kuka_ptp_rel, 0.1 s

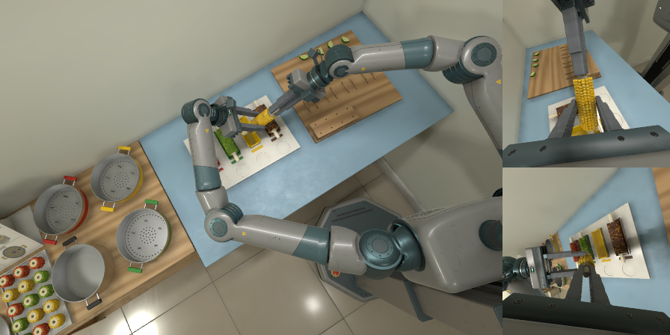R joints 106 -8 -97 69 -58 43 84, 592 360 232, 0 71 -70, -25 -68 -69, 14. L joints 67 64 -44 80 -61 100 -68, 592 422 182, 0 -70 -71, -100 0 0, 45. Torso joints 618. Base. Camera 187 499 1086, 26 -1 -96, -27 -96 -7

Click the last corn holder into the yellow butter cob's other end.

R: GRIP(0.1)
L: GRIP(33.1)
